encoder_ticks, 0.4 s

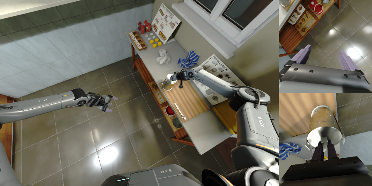R joints 63 48 -92 65 -35 -8 92, 632 -390 184, 45 9 -89, -18 98 0, 17. L joints 94 42 -136 104 -26 5 -161, 443 170 228, 4 -40 -91, -77 57 -28, 94. Torso joints 645. Base. Camera 216 -9 953, 37 -6 -93, -15 -99 0
2766,2598,997,2793,1654,1954,3091,17,3119,2522,506,3228,1751,2100,215,94,645,0,0,2048

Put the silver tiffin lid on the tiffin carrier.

2765,2597,997,2791,1656,1954,3090,48,3119,2523,506,3229,1751,2100,215,94,645,0,0,2048
